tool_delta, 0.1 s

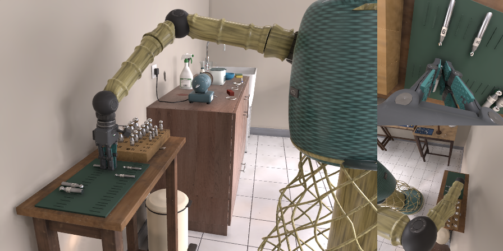R -294 485 1031, -4 100 1, -24 0 -97, 10. Camera 510, 0 31 95, 100 0 0

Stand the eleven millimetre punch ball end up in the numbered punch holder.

R499499483500500501490
